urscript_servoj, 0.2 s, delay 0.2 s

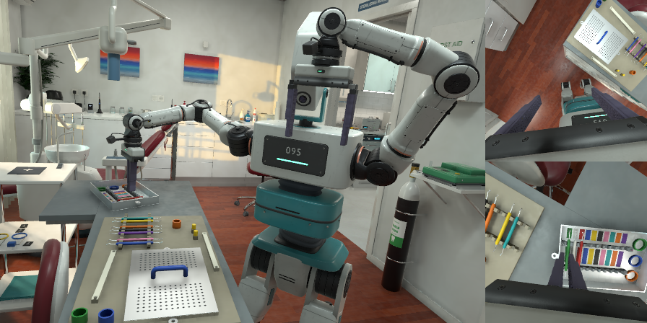R joints 61 122 -73 102 -78 79 5, 201 -630 81, 1 -1 -100, -40 -92 1, 10. L joints 156 27 -103 95 -31 104 -112, 286 104 400, 0 0 -100, 0 -100 0, 128. Torso joints 368. Base. Camera 1075 347 497, -85 -48 -21, -50 86 9
servoj([1.0707, 2.1207, -1.2655, 1.7788, -1.3545, 1.3862, 0.0866]) # right
rq_move(234) # right
servoj([2.7187, 0.4764, -1.8028, 1.6580, -0.5360, 1.8145, -1.9507]) # left
rq_move(0) # left
set_torso([0.368])
set_base([0.000, 0.000, 0.0000])

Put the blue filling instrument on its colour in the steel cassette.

servoj([0.9963, 1.9654, -1.0934, 1.9480, -1.4011, 1.4330, 0.5407]) # right
rq_move(226) # right
servoj([2.7183, 0.4769, -1.8029, 1.6589, -0.5360, 1.8132, -1.9502]) # left
set_base([0.000, 0.000, -0.0001])
